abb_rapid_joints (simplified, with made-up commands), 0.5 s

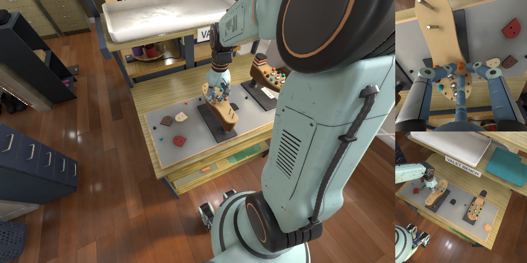R joints 11 11 104 2 57 -62, 432 -85 204, 0 0 -100, 64 77 0, 21, tips 0 -18 147, 16 9 147, -16 9 147. Torso joints 266. Base. Camera 36 181 661, 49 -22 -84, -41 -91 0
MoveAbsJ [11.1,10.7,104.3,1.7,56.6,-61.9], v10, fine, tool0;
g_MoveTo 20.6;
Set_thumb [0.0,-18.1,146.6];
Set_index [15.6,9.1,146.5];
Set_middle [-16.4,9.0,147.0];
Set_torso [266.1];
Set_base [0.0,0.0,0.0];

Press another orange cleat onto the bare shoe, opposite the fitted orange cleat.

MoveAbsJ [11.1,10.7,104.3,1.7,56.5,-61.9], v10, fine, tool0;
g_MoveTo 10.6;
Set_thumb [0.0,-13.6,146.6];
Set_index [12.4,7.0,146.6];
Set_middle [-11.4,6.0,147.0];
Set_base [-0.2,0.0,0.0];
